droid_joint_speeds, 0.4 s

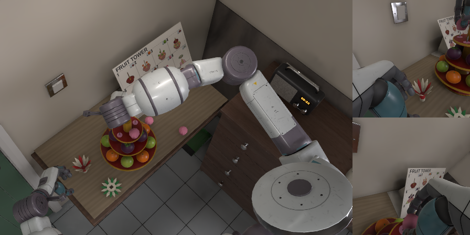R joints 130 11 -105 87 -101 101 -55, 763 59 301, 0 1 -100, 60 -80 -1, 32, tips 21 33 153, 30 84 154, 6 85 154. L joints 67 64 -41 94 99 -63 -1, 720 362 174, -18 -39 -91, -91 42 0, 43, tips 22 -27 153, 30 -90 154, 6 -90 154. Torso joints 491. Base. Camera 193 463 1577, 28 -39 -88, -70 -71 9

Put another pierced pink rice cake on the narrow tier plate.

[-0.07, 0.00, -0.04, 0.02, -0.06, -0.05, 0.05, 0.86, 0.000, 0.000, 0.000, 0.000, 0.000, 0.000, 0.000, 0.000, 0.000, 0.00, 0.00, 0.00, 0.00, 0.00, 0.00, 0.00, 0.64, 0.000, 0.000, 0.000, 0.000, 0.000, 0.000, 0.000, 0.000, 0.000, 0.000, 0.000, 0.000, 0.000]
